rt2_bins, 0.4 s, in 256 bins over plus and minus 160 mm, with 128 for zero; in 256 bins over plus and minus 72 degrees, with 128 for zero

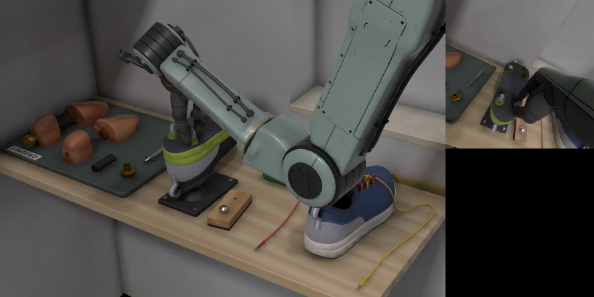R 574 -188 975, 17 -2 -99, -15 -99 0, 4, tips 17 40 149, 21 72 150, 8 55 76, -13 51 67. Camera -183 850 1647, 48 -73 -49, -85 -53 -4

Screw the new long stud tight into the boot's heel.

0 128 128 128 128 127 111 255 130 129 127 128 128 128 128 128 128 128 128 128
